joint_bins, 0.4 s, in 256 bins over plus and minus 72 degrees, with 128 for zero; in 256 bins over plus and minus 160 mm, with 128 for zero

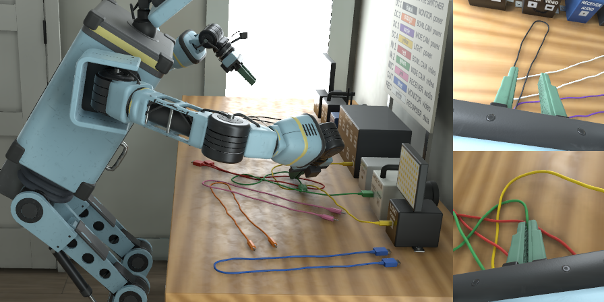R joints 111 41 -91 76 -50 72 -85, 554 -155 19, -24 67 -70, 94 34 0, 3. L joints 29 65 24 130 -113 79 21, 480 415 147, 70 -13 -70, -16 -99 2, 30. Torso joints 351. Base. Camera 249 -1867 679, 6 94 -33, 100 -5 4

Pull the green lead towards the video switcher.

130 121 124 134 127 118 137 0 128 128 128 128 128 128 128 69 128 128 128 128
